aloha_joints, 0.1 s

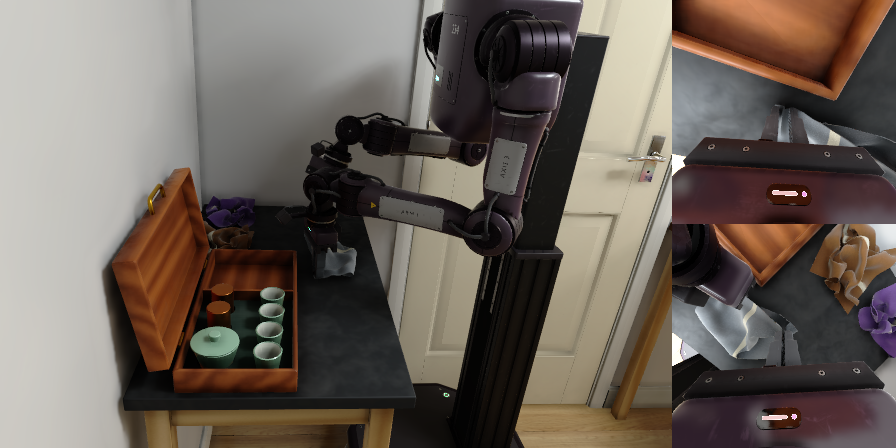R joints -23 6 -24 127 29 -81 -57, 375 -114 111, 34 14 -93, 75 -64 18, 2. L joints -3 2 -34 96 1 -92 47, 373 16 14, 1 -1 -100, 22 -97 1, 13. Torso joints 847. Base. Camera 454 1041 600, -10 -90 -41, -99 8 6
[-0.046, 0.028, -0.602, 1.669, 0.017, -1.605, 0.813, 0.12, -0.397, 0.108, -0.419, 2.213, 0.501, -1.409, -0.990, 0.02, 0.847, 0.000, 0.000, 0.000]

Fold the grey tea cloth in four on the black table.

[-0.041, 0.034, -0.612, 1.659, 0.022, -1.602, 0.824, 0.10, -0.396, 0.112, -0.420, 2.215, 0.503, -1.410, -0.988, 0.00, 0.847, 0.000, 0.000, 0.000]
